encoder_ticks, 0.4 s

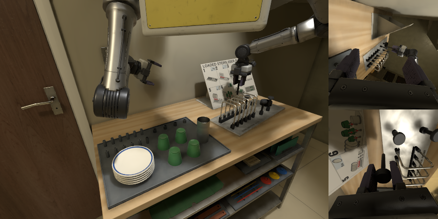R joints 62 44 -97 104 62 -70 -78, 441 -206 176, 0 0 -100, -59 -81 0, 30. L joints -33 0 25 136 69 -72 21, 277 248 266, 65 -61 -45, 24 -39 89, 94. Torso joints 578. Base. Camera -529 -30 474, 86 25 -45, 25 -97 -6
2749,2546,942,3228,2757,1253,1165,30,1672,2047,2337,3598,2833,1223,2286,94,578,0,0,2048

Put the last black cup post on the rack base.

2751,2600,958,3115,2821,1305,994,26,1672,2047,2337,3598,2833,1223,2286,94,578,0,0,2048
